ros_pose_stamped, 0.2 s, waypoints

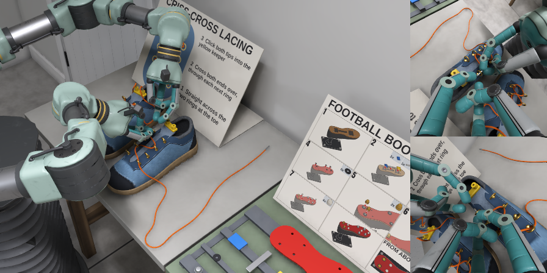R 515 71 114, 68 27 -68, -47 -55 -69, 7, tips 0 24 111, 6 1 144, -5 1 144. L 541 94 136, -27 -53 -81, -84 -27 46, 21, tips 0 -28 102, 12 -6 147, -12 -7 147. Base. Camera 543 -878 1000, 9 71 -70, 99 -13 0
right_pose: {position: {x: 0.5150, y: 0.0713, z: 0.1141}, orientation: {x: -0.836, y: 0.375, z: -0.279, w: 0.287}}
right_gripper: {position: 0.0074}
right_thumb: {thumb_x: 0.0000, thumb_y: 0.0238, thumb_z: 0.1108}
right_index: {index_x: 0.0056, index_y: 0.0011, index_z: 0.1443}
right_middle: {middle_x: -0.0054, middle_y: 0.0011, middle_z: 0.1442}
left_pose: {position: {x: 0.5415, y: 0.0943, z: 0.1355}, orientation: {x: 0.797, y: -0.517, z: 0.033, w: 0.310}}
left_gripper: {position: 0.0210}
left_thumb: {thumb_x: 0.0000, thumb_y: -0.0281, thumb_z: 0.1017}
left_index: {index_x: 0.0119, index_y: -0.0065, index_z: 0.1467}
left_middle: {middle_x: -0.0122, middle_y: -0.0066, middle_z: 0.1469}
base: {forward: 0.0000, left: 0.0000, turn_left: 0.000}

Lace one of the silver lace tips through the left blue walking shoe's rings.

right_pose: {position: {x: 0.5156, y: 0.0716, z: 0.1139}, orientation: {x: -0.836, y: 0.375, z: -0.279, w: 0.286}}
right_gripper: {position: 0.0160}
right_thumb: {thumb_x: 0.0000, thumb_y: 0.0238, thumb_z: 0.1114}
right_index: {index_x: -0.0122, index_y: -0.0016, index_z: 0.1335}
right_middle: {middle_x: 0.0111, middle_y: -0.0029, middle_z: 0.1334}
left_pose: {position: {x: 0.5340, y: 0.0891, z: 0.1241}, orientation: {x: 0.797, y: -0.517, z: 0.033, w: 0.311}}
left_gripper: {position: 0.0208}
left_thumb: {thumb_x: 0.0000, thumb_y: -0.0275, thumb_z: 0.1009}
left_index: {index_x: 0.0121, index_y: -0.0063, index_z: 0.1468}
left_middle: {middle_x: -0.0124, middle_y: -0.0069, middle_z: 0.1466}
base: {forward: -0.0001, left: 0.0000, turn_left: -0.001}
